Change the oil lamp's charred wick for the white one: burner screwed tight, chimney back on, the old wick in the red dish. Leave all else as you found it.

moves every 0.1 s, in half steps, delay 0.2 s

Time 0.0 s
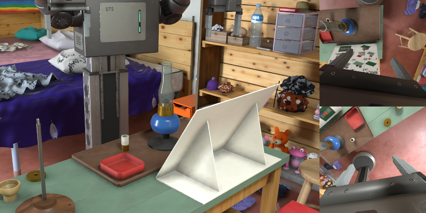C518 R428543562500600500411500455110e377469599 L557544597500600500589500545110e550474662

hold
B500500506
B500500521
R502500500 L501500502 B500500539
R508498502 L507500504 B500500547
B500500542
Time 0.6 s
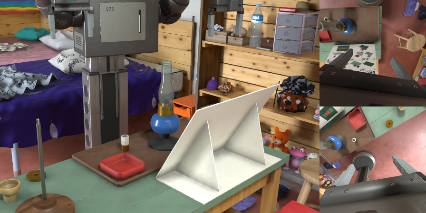C518 R439543561500600500415500448110e383470595 L564544606500600500585499552110e553474668

B500500526
L494498498
R488502498
L491498495
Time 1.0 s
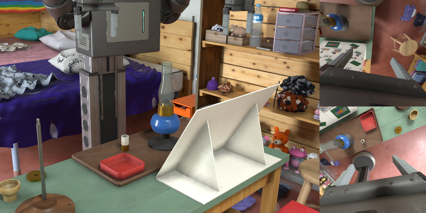C518 R451543562499600500418499442110e394469590 L573544615500600500582500558110e556474677

R498500499
hold
hold
L499500502
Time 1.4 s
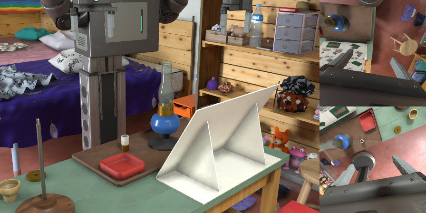C518 R449543561500600500418500443110e393470590 L572544614500600500582500557110e556474676

hold
hold
hold
L497502501497508501465
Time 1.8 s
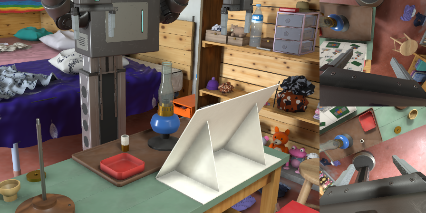C518 R448543561500600500418500443110e393469590 L571544614500600500582500557110e556474677

L492506499494518500500
L484508498489530500500
L476510495485542499500
L470514495479556499500
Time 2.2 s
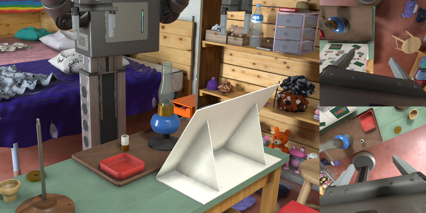C518 R449543561500600500418500443110e393469590 L570546613500600496589502546086e559473680

L464520493475570497500
L462522494473576492500e541500550
L458522493470578489500e535500548
L456520492468580483500
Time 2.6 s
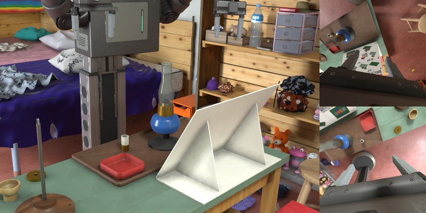C518 R449543561500600500418500443110e393469590 L562549612498598480600502500075e568473690

L454520491467578479500
L456520492466576476500
L458522493466576472500e523510524
L458520493467574468500e517508517
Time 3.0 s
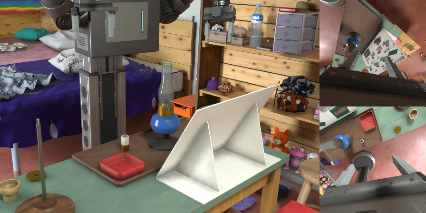C518 R449543561500600500418500443110e393469590 L552554610493590457578477441075e575475697

L458518493467570464500e515512510
L456520492464568461500e516516504
L455520494462566458500
L459518495464562454500
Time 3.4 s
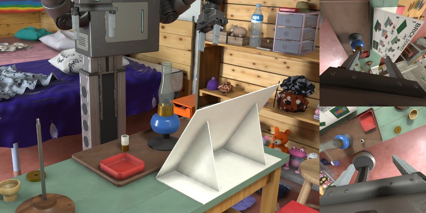C518 R449543561500600500418500443110e393469590 L543558608490580441535448423075e578477699

L459520495463560450500
L458520493461558445500
L458518493461554445500e512540475
L457518494461550440500e513546471
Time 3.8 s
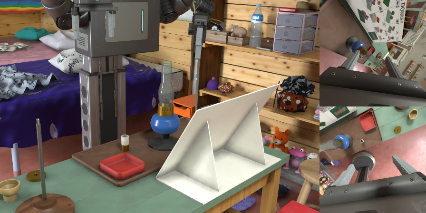C518 R449543561500600500418500443110e393469590 L534562607487566426479425437075e581484697

L457518494460548438500e518558468
L457516494460544436500
L459516495460538436500
L464516495463532439500
